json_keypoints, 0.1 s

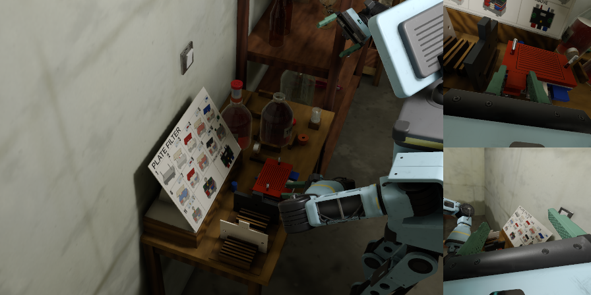R 393 -170 577, 47 88 -7, 81 -40 43, 110. L 404 83 100, 92 6 -39, 8 -100 2, 40. Base. Camera 67 1290 1544, 31 -64 -71, -90 -44 0
{"right": {"points": [337.4, -275.4, 585.9, 340.5, -143.9, 549.6, 446.1, -195.3, 605.3]}, "left": {"points": [293.6, 75.1, 146.9, 406.1, 52.9, 100.5, 401.3, 112.7, 99.3]}, "base": [0.0, 0.0, 0.000]}

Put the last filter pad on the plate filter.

{"right": {"points": [337.2, -275.3, 586.3, 340.3, -143.8, 549.9, 445.9, -195.1, 605.7]}, "left": {"points": [299.6, 82.8, 174.9, 410.7, 64.7, 123.7, 402.2, 123.9, 119.3]}}
